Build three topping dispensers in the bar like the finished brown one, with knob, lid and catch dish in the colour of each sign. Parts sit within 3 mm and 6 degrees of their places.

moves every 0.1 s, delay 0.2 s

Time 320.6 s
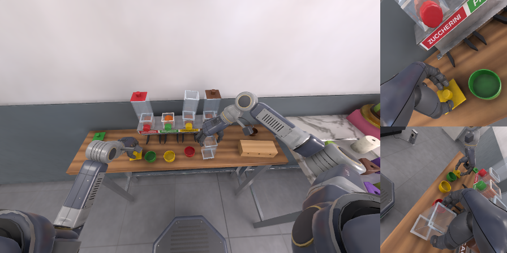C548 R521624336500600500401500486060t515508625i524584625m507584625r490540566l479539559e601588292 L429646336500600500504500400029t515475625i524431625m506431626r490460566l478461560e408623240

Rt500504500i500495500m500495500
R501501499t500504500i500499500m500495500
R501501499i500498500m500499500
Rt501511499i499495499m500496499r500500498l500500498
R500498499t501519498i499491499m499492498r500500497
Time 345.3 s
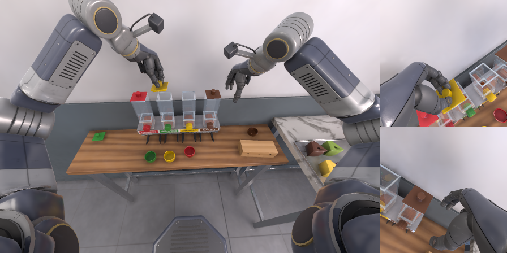C548 R544574355491600499496501600067t515505624i524587626m506587625r490541566l478539559e609559291 L476562360518598494489496401010t515467625i524441626m506443624r490457556l478459551e405553306

R545519478 L543506505501499500500t501484495e532496515
R544519478 L533510504t501485495e526499511
R544519478 L519514502
R543518478 L506517500
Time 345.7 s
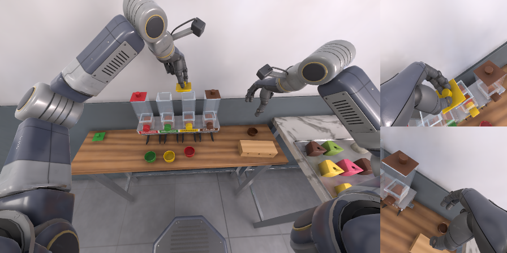C548 R564583346491600499496501600067t515505624i524587626m506587625r490541566l478539559e618570272 L495565363518598495490496401010t515467625i525441626m506443624r490457556l478459551e418550312

R540517480 L499512499
R538516482e501518464 L498504499
R531512485
R522507490
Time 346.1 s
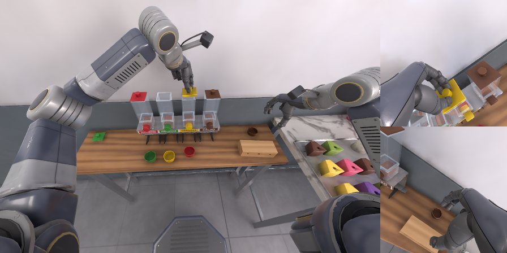C548 R583591337491600499496501600067t515505624i524587626m506587625r490541566l478539559e621581253 L497570363518598495491497401010t516467624i525440626m506442624r490457556l478459551e419553313

R511503495
R503500498
hold
hold
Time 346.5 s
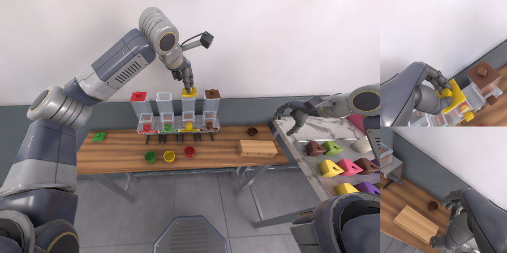C548 R589593335491600499496501600067t515505624i524587626m506587625r490541566l478539559e620583248 L497570363518598495490497401010t516467624i525440626m506442624r490457556l478459551e419553313

hold
L499499498
L498499498
R497499499 L497499498
hold
Lt502485496
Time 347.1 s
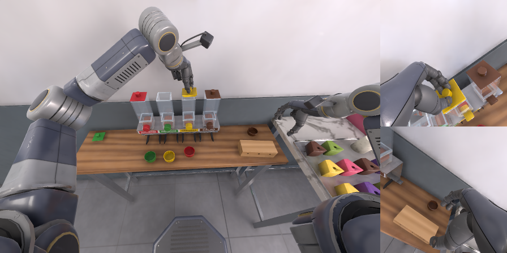C548 R589593335492600498496501600067t515505624i524587626m506587625r490541566l478539559e620583249 L497570363518598495491497401010t516467624i525440626m506442624r490457556l478459551e419553313

hold
hold
L498502500
L497504501500499499500
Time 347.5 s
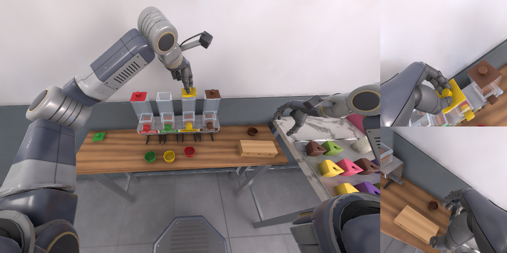C548 R589593335492600498496501600067t515505624i524587626m506587625r490541566l478539559e620583249 L497570363518598495491497401010t516467625i525440626m506443624r490457556l478459551e419553313

L495505503
L494505504501499500500
L495504502502499502500
L499504499504500504500
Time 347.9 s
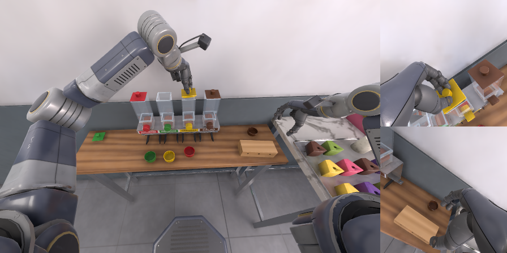C548 R589593335492600498496501600067t515505624i524587626m506587625r490541566l478539559e620583249 L496572364519598495492497400010t516467625i525440626m506443624r490457556l478459551e418555312

L503503495506500506500
L505502492507500507500
L503501494505500505500
hold
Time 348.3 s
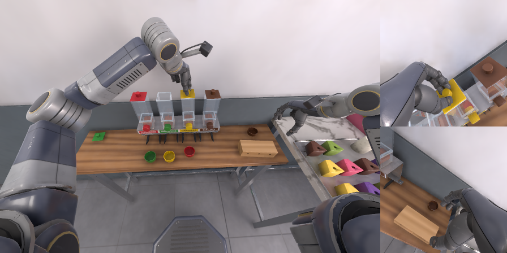C548 R589593335492600498496501600067t515505624i524587626m506587625r490541566l478539559e620583249 L496574364512599502492503400010t516467625i525440626m506443624r490457556l478459551e419554313

hold
hold
L499501499t500492498i499504499m500504498
Lt500501500i500501500m500501500
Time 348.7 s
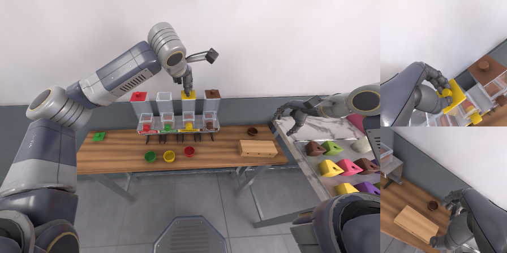C548 R589593335492600498496501600067t515505624i524587626m506587625r490541566l478539559e620583249 L497574364509599505492506400010t517467625i525440626m506443624r490457556l478459551e419554313

L499502499t500502500i500499500m500499500
L499502499t500503500i500498500m500497500
Lt500504500i500496499m500496499
L499499499t500509500i500492499m500491500r500501502l500501501
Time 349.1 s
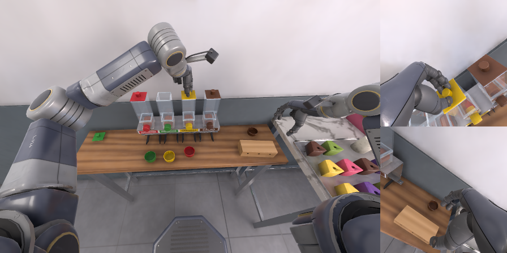C548 R589593335492600498496501600067t515505624i524587626m506587625r490541566l478539559e620583249 L497575364509599505492506400013t517468625i525438626m506441625r490457556l478459551e419554313

L499490499t499509500i499494499r500503503l501503503
L498481498i499498500m501496501r500502506l501502505e501486499
L490478497500498501500t499502500i499499500m501498501r500501504e499484498
L478482497500495501500t499499500e490490495
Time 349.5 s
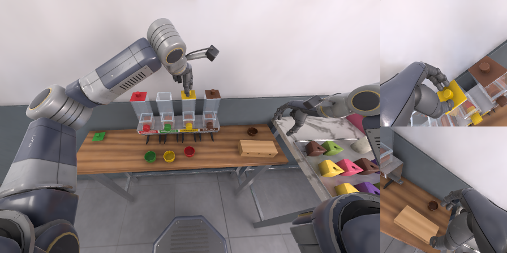C548 R589593335492600498496501600067t515505624i524587626m506587625r490541566l478539559e620583248 L497571363509599505492505400029t516476625i524432625m506432625r490460559l479461554e419551312

L463490497499494500500m500499500r500500502l500500502e479498491
L451497497499494500500e469503486
L445501496499495501500r500500502l500500502e464508482
L445501496500495501500r500500502e464508479
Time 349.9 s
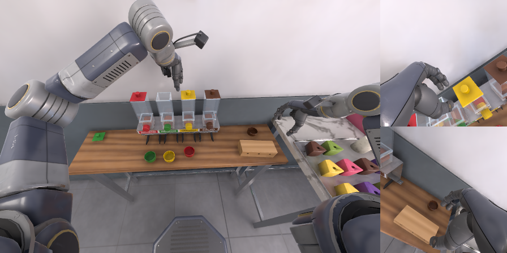C548 R588593335492600498496501600067t515505624i524587626m506587625r490541566l478539559e620583249 L482566363507600504500504400029t515475625i524431625m506431625r490460563l479461557e410549309

L445499496500494500500r500500502l500500502e466507477
L446498496499494500500r500500502
L446501496499494501500
L446505496499494501500
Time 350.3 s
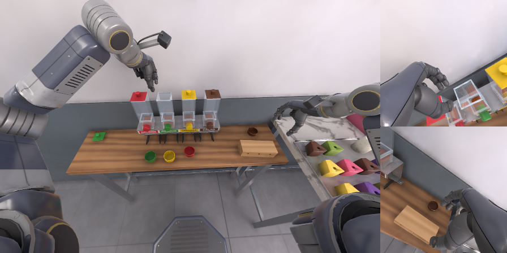C548 R589593335492600498496501600067t515505624i524587626m506587625r490541566l478539559e620583249 L458566362507600504508504400029t515475625i524431625m506431625r490460565l478461559e396553299

L448513495499494501500e476511474
L451521494499494501500
L454528494499493501500
L457532495499493501500
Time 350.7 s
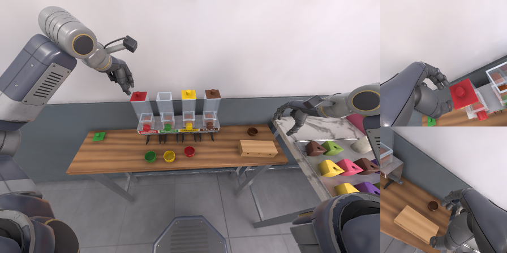C548 R589593335492600498496501600067t515505624i524587626m506587625r490541566l478539559e620583249 L436571360505600504517503402029t515475625i524431625m506431625r490460566l478461560e385558287

L459535496499494501500e486523473
L460536497500494501500e489521474
L461537497500494501500e492524475
L462538496500494501500e495524477
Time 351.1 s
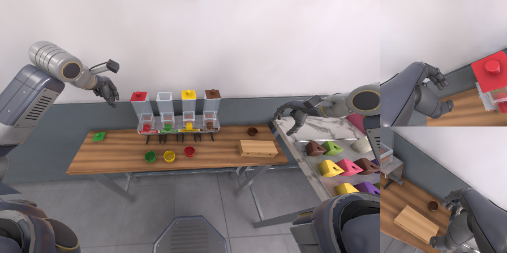C548 R589593335492600498496501600067t515505624i524587626m506587625r490541566l478539559e620583249 L417587359504600503527502404029t515475625i524431625m506431625r490460566l478461560e378569276

L463538494499494501500e496523476
L463538491499494501500e497522474
L463537488500494501500e498521472
L462536488500494500500
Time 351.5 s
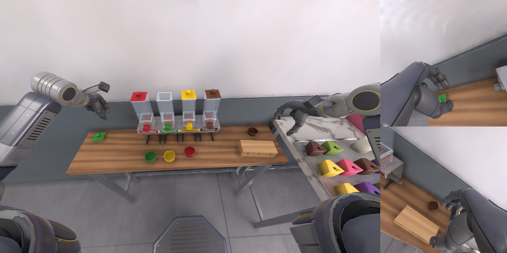C548 R589593335492600498496501600067t515505624i524587626m506587625r490541566l478539559e620583249 L401604357502600502536501407029t515475625i524431625m506431625r490460566l478461560e376579264

L462536494499494500500
L461535503499494501500
L462534512500494501500e504508503
L464533519500495501500
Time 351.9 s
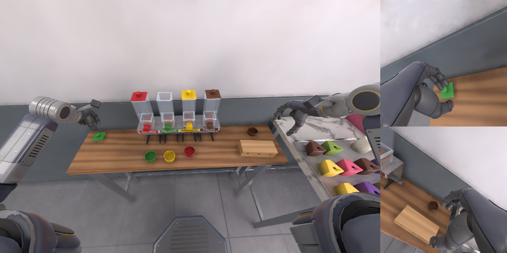C548 R589593335492600499496501600067t515505624i524587626m506587625r490541566l478539559e620583249 L384620356502600501544500410029t515475625i524431625m506431625r490460566l478461560e377588257

L468531521500495501500
L474530520500494501500
L485525513500495501500
L494518505
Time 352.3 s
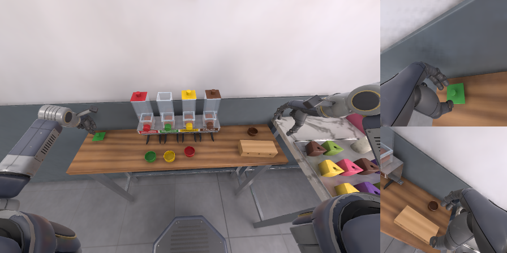C548 R589593335492600498496501600067t515505624i524587626m506587625r490541566l478539559e621583249 L369634364501600500551499414029t515475625i524431625m506431625r490460566l478461560e380590262

L499509501
hold
L501499500
hold
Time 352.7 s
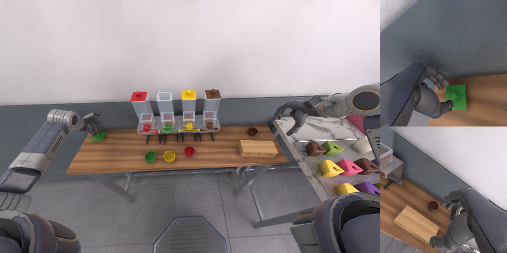C548 R589593335492600498496501600067t515505624i524587626m506587625r490541566l478539559e620583249 L368640366500600500553500415029t515475625i524431625m506431625r490460566l478461560e381592264

hold
hold
L501499499
hold
L501499500
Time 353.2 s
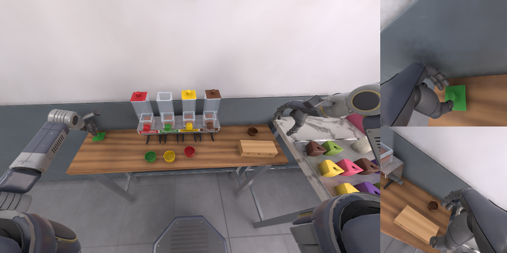C548 R589593335492600498496501600067t515505624i524587626m506587625r490541566l478539559e620583249 L368640366500600500553500415029t515475625i524431625m506431625r490460566l478461560e381592264

hold
hold
hold
L500504498500499500500
L500509498e501501500
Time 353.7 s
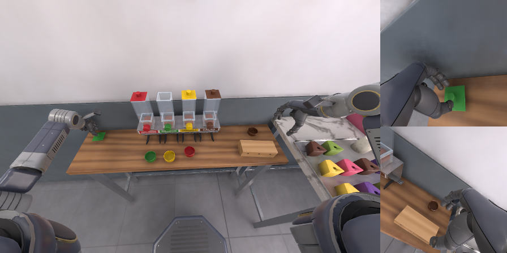C548 R589593335492600498496501600067t515505624i524587626m506587625r490541566l478539559e620583249 L368640366500600500553500415029t515475625i524431625m506431625r490460566l478461560e381592264

L500511498
L499510499
L500508499
L500505499
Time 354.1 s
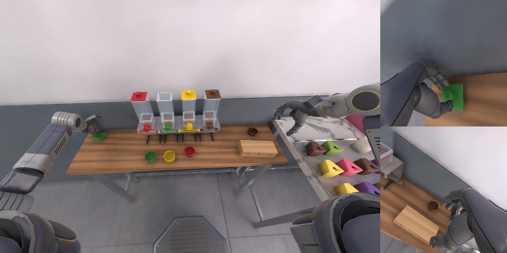C548 R589593335492600498496501600067t515505624i524587626m506587625r490541566l478539559e620583249 L368644366500600500554500416029t515475625i524431625m506431625r490460566l478461560e382593264

L500502499
hold
hold
L501500499t500495500i500504500m500504500
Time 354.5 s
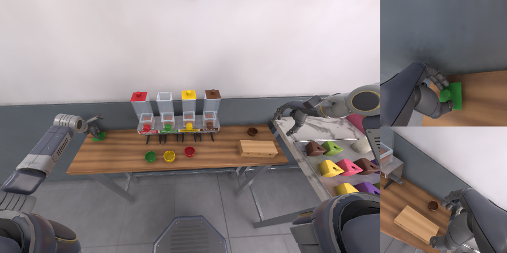C548 R589593335492600498496501600067t515505624i524587626m506587625r490541566l478539559e620583249 L368646366500600500554500416029t515475625i524431625m506431625r490460566l478461560e382594264

Li500505500m500505500
L500501499t500495500i500505500m500505500
Lt500495500i500505500m500505500
L500501499t500496500i500505500m500505500
Lt500495500i500505500m500505500
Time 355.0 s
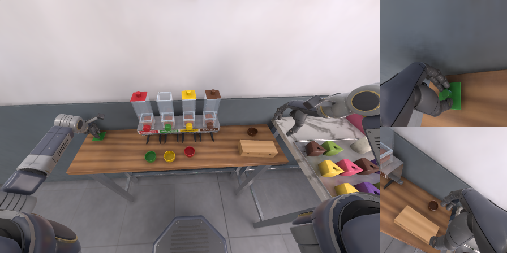C548 R589593335492600498496501600067t515505624i524587626m506587625r490541566l478539559e620583249 L368646366500600500554500416017t515469625i524437625m506437625r490460566l478461560e383594264

L500501499t500500499i500505500m500500499
Lt500495498i499502499m500502499
Lt501487496i499505498m500506498r500500498l501499498
L501498499t501484495i499505497m499507497r500500497
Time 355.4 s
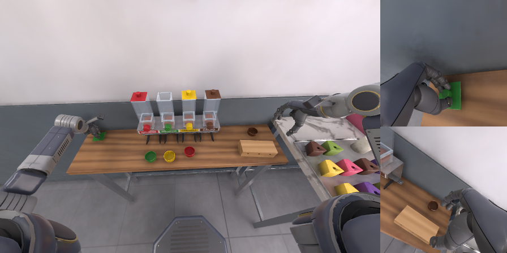C548 R589593335492600498496501600067t515505624i524587626m506587625r490541566l478539559e620583249 L368647366500600500554500416014t515468624i524441626m506439625r490460566l478461560e383595264

L502488498i499506498l501499497
L504477495500501500500t501486496r500500497
L513468488499501500500t501487496r500500497l500500498e492489493
L524462483499501499500r500500497l500500498e491489490
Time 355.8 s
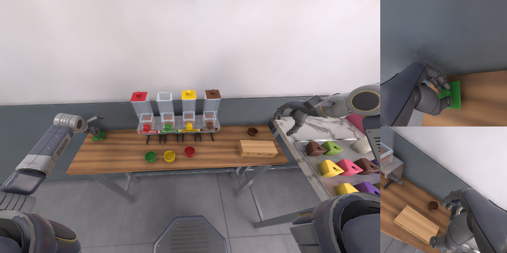C548 R589593335492600498496501600067t515505624i524587626m506587625r490541566l478539559e620583249 L369642365500600500553500415011t515466624i524440625m506440625r490459562l479460557e382593263

L531459482t501486496i499508498r500500497l500500498e492489493
L535459486499501498500t501484495i498508497m500508497l500499498e494488500
L535459495t502482494i498509497m500509497r500499497l500499498e496483511
L534458503498501499500t502481493i498510496m500509496l500499498
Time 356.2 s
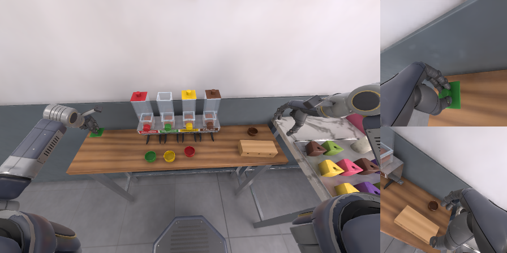C548 R589593335492600498496501600067t515505624i524587626m506587625r490541566l478539559e620583249 L381625358502600499552498415011t515466624i524440625m506440625r490460559l479460554e378588260

R500500499 L534457508498501499500l500499498
L534458509499501498500t502484494i499509497m500508496r499499499
L535458507499501498500t501487496i499506498m500506498e504475529
L535458504r499499499e505471528
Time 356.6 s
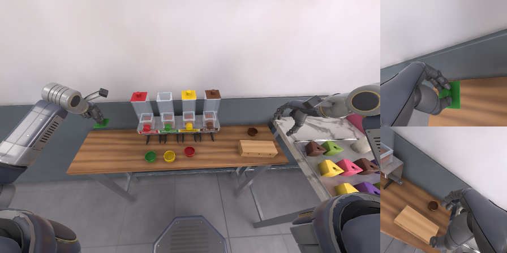C548 R589593335492600498496501600067t515505624i524587626m506587625r490541566l478539559e620583249 L396607361503600497551496414010t515466624i524441625m506440625r490458557l478458551e378580270

L535457502499501499500r500499499
L534457502499501498500m500507497
L533458503499501498500
L533458504499501499500e515470526
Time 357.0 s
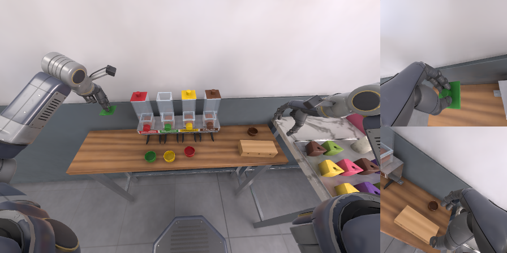C548 R589593335492600498496501600067t515505624i524587626m506587625r490541566l478539559e620583249 L411588362505600496550494414011t515466624i524440625m506440625r490457556l478458551e381568282

L535458505499501499500
L537461504499501499500e520463523
L541467502499501499500e521461519
L545473501499501498500e523462517
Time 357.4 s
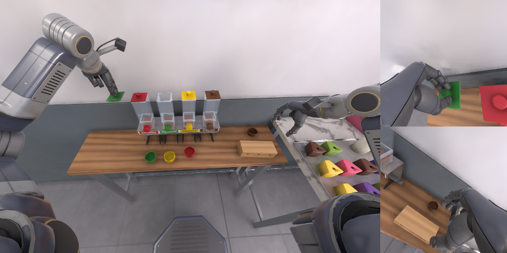C548 R589593335492600498496501600067t515505624i524587626m506587625r490541566l478539559e620583249 L427571364507600494548491413011t515466624i524440625m506440625r490457556l478458551e389554293

L549481500e526471518
L552490498499500499500e530483521
L553497496499501499500e532492522
L552502496e532496520
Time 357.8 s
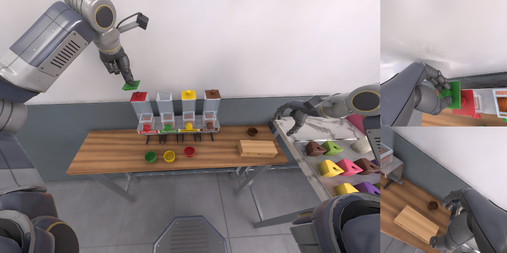C548 R589593335492600498496501600067t515505624i524587626m506587625r490541566l478539559e620583249 L449562364508599492548489413011t515466624i524440625m506440625r490457556l478458551e401541301

L548507496500501499500t501485495i498508497m500508496e530500518
L540512496499501498500e526504515
L524516497e514507509
L509516498m500507497e504504503
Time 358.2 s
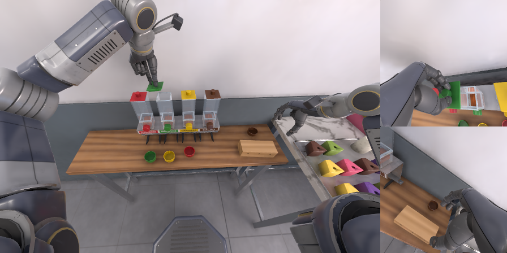C548 R589593335492600498496501600067t515505624i524587626m506587625r490541566l478539559e620583249 L470565363509599491546488412011t515466624i524441625m506440625r490457556l478458551e413540308

L501510498e499501500
hold
hold
hold
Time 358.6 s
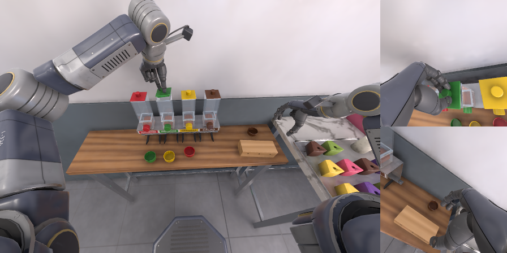C548 R589593334492600498496501600067t515505624i524587626m506587625r490541566l478539559e620583249 L473570362510599490546487412011t515466624i524441625m507440625r490457556l478458551e414541309

hold
hold
L498500499
L497500499
hold
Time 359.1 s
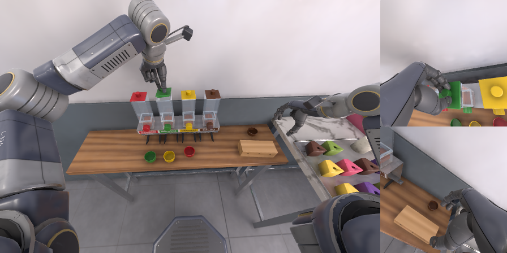C548 R589593335492600498496501600067t515505624i524587626m506587625r490541566l478539559e620583249 L473570363510599490546487412011t515466624i524441625m507440625r490457556l478458551e414542309

hold
hold
L499501498500499500500
L499504499
L496505501
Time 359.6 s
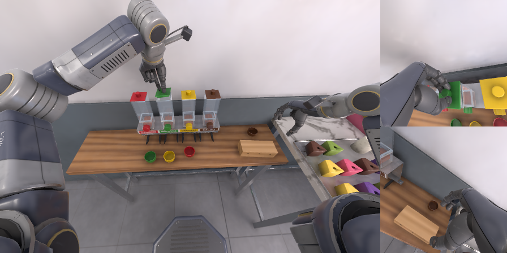C548 R589593335492600498496501600067t515505624i524587626m506587625r490541566l478539559e620583249 L472570363510599491546487412011t515466624i524441625m507440625r490457556l478458551e413542309

L494505503500500501500
L495504502502500502500
L499504499504500504500
L503504495506500506500
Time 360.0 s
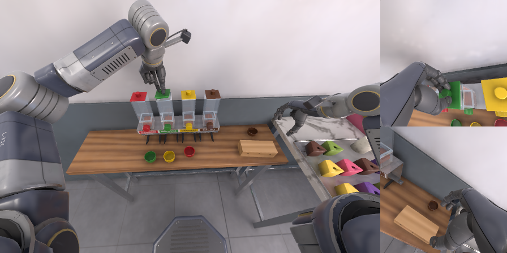C548 R589593335492600498496501600067t515505624i524587626m506587625r490541566l478539559e620583249 L471573364509599491547488413011t515466624i524441625m507440625r490457556l478458551e413543309

L505503493507500507500
L503501495505500505500
hold
hold
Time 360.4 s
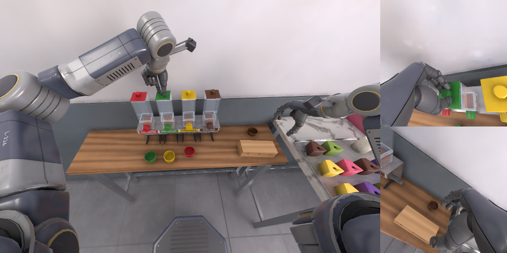C548 R589593335492600498496501600067t515505624i524587626m506587625r490541566l478539559e620583249 L472574363500600500547499412011t515466624i524441625m507440625r490457556l478458551e414542309

hold
L499500499t501492498i499504499m499504499
L499501498t500501500i500501500m500501500
Lt500502500i500499500m500499500
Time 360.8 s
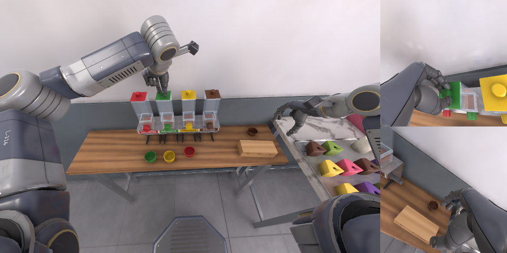C548 R589593335492600498496501600067t515505624i524587626m506587625r490541566l478539559e620583249 L472574363500600500547500412011t515466624i524441625m507440625r490457556l478458551e414542309

L499501499t500502500i500497500m501497500
Lt500503500i500496500m500496500
L499498499t500505500i500494500m500494500r500501502l500501501
L499489499t500506500r500503503l501502505
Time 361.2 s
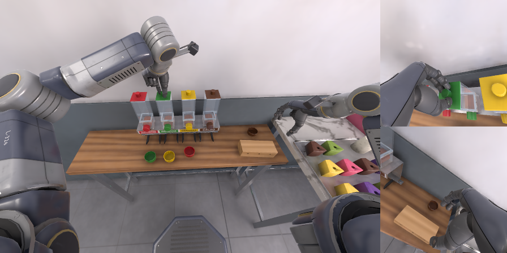C548 R589593335492600498496501600067t515505624i524587626m506587625r490541566l478539559e620583249 L472575363500600500547500412016t515469624i524438625m507438625r490457556l478458551e414542309

L499480498500500501500i500497500r500502506l500501503e504487498
L498479495501505503500t500510500i500490500m500491500r500501504l501502503e500485496
L496483491502510505500t500517500i500482500m500483500l501502503
L491491483503513506500t500517500i500482500m500482500r500500502
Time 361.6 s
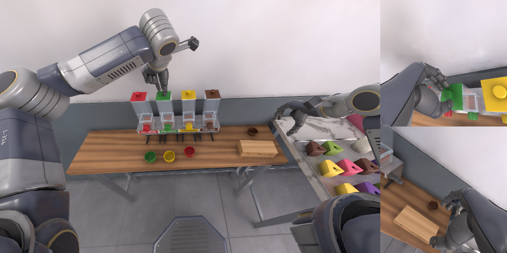C548 R589593334492600498496501600067t515505624i524587626m506587625r490541566l478539559e620583248 L472569362499600500546501411028t515475624i524432625m507432625r490460560l478460555e415538308

L486499476504515507500r500500502l500500502
L484505472504517508500r500500502
L484509470503517508500r500500502l500500501
L486511471503517508500r500500502l500500502
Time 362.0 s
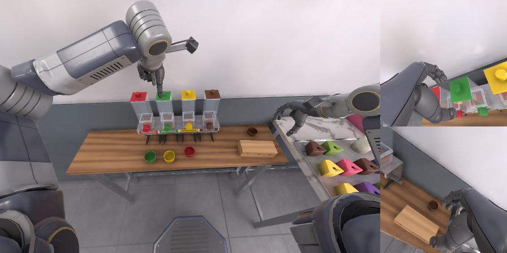C548 R589593335492600498496501600067t515505624i524587626m506587625r490541566l478539559e620584249 L468567355489599507526509404064t515493624i524413625m507413625r490460563l479461558e405538303

L487513473503516508500r500500502
L488515476503516508500
L490518480503516507500
L491522484503516507500
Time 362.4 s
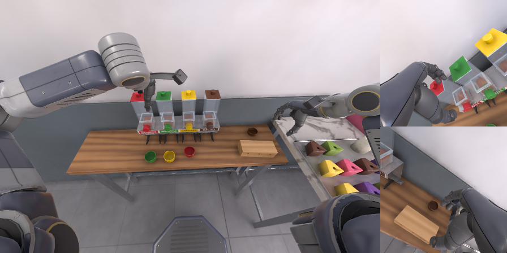C548 R589593335492600498496501600067t515505624i524587626m506587625r490541566l478539559e620584249 L461572344480597516500516401066t515494624i524413625m507413625r490460566l478461560e394542295

L491526487503517508500
L492530490503517508500e481527481
L494532491504516508500e484529482
L494532492504516508500e484523478
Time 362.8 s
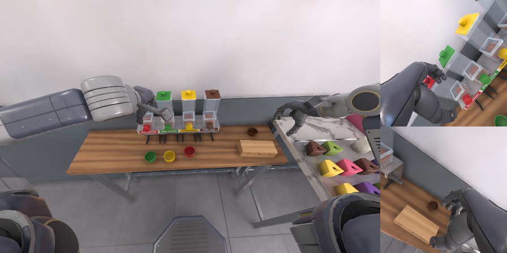C548 R589593335492600498496501600067t515505624i524587626m506587625r490541566l478539559e620584249 L457582338474593527473520406066t515494624i524413625m507413625r490460566l478461560e385551287

L494532493503517508500
L494532493503517507500
L494532493504516507500
L494532494504516508500e488513471
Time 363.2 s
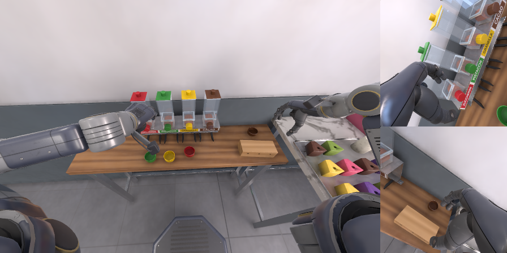C548 R589593335492600498496501600067t515505624i524587626m506587625r490541566l478539559e620583249 L455596335471587539448519417066t515494624i524413625m507413625r490460566l478461560e378560276

L494532494503516508500e489509471
L494532495503517508500e491508471
L494532495504517507500e493506472
L494533494504516507500
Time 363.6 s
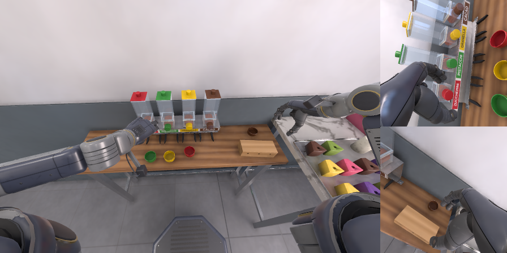C548 R589593335492600498496501600067t515505624i524587626m506587625r490541566l478539559e620583249 L453611334472582551427516434066t515494624i524413625m507413625r490460566l478461560e373566264

L494533494503516507500
L494533495503517508500
L493532495503517508500
L494530496503515507500
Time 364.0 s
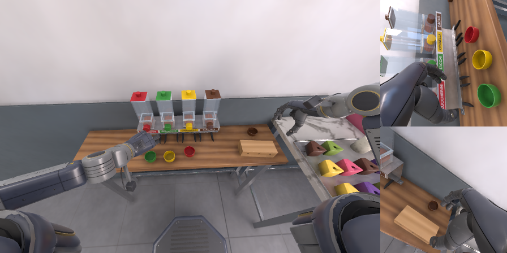C548 R589593335492600498496501600067t515505624i524587626m506587625r490541566l478539559e620583249 L450625332477575562411509455066t515494624i524413625m507413625r490460566l478461560e371568255

L496527496503513506500
L498521497502510504500
L499515498501506502500
L500508499500502501500
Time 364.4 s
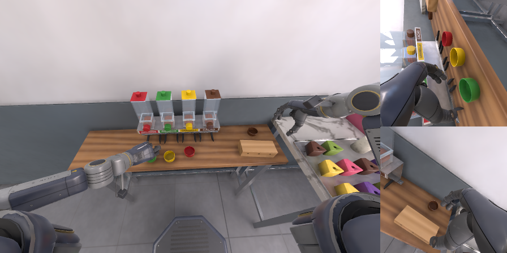C548 R589593335492600498496501600067t515505624i524587626m506587625r490541566l478539559e620583249 L448638331483570570403501476066t515494624i524413625m507413625r490460566l478461560e371571252

hold
L500500499
hold
hold
